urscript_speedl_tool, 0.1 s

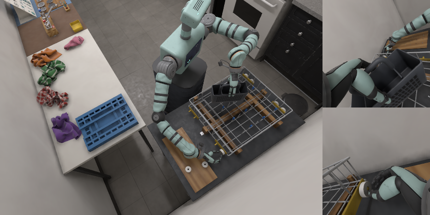R 256 1190 242, 83 36 43, 41 13 -90, 12, tips 13 28 104, 20 52 105, 6 53 105. L 319 946 574, 0 100 0, -2 0 100, 73, tips 12 3 105, 20 -84 106, 6 -81 105. Base. Camera 2101, -9 89 44, 100 10 0

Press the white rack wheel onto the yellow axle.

speedl(in_tool([0.014, -0.002, 0.034, 0.00, 0.00, 0.00]), a=5) # right
rq_move(211) # right
set_thumb([0.000, 0.000, 0.000]) # right
set_index([0.001, 0.002, -0.009]) # right
set_middle([0.000, 0.000, 0.000]) # right
speedl(in_tool([0.000, 0.000, 0.000, 0.00, 0.00, 0.00]), a=5) # left
rq_move(74) # left
set_thumb([0.000, 0.000, 0.000]) # left
set_index([0.000, 0.000, 0.000]) # left
set_middle([0.000, 0.000, 0.000]) # left
set_base([0.000, 0.000, 0.00])
